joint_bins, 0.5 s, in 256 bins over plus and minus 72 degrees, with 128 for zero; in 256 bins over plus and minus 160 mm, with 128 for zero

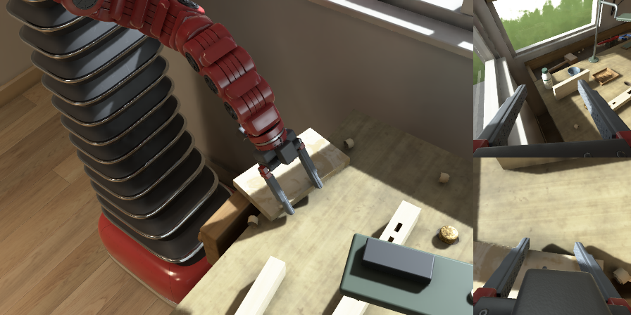R joints 15 1 -28 23 -46 -22 -9, 604 -89 25, 51 1 -86, -15 -98 -10, 70. L joints 31 11 -20 30 10 -35 137, 728 211 413, 86 -35 -38, -40 -91 -8, 80. Torso joints 889. Camera 924 -590 846, -45 46 -76, 77 63 -8

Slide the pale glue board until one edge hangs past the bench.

112 125 127 132 119 129 143 222 128 128 128 128 128 128 128 255 128
